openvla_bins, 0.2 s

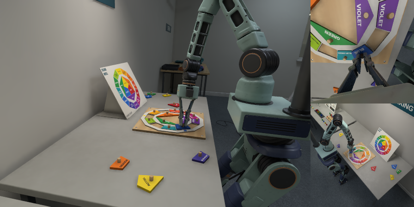R 142 92 995, -12 99 8, 99 12 9, 11. Base. Camera 427, 4 -96 -29

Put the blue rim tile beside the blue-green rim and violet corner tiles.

131 130 127 126 128 126 0 128 128 128
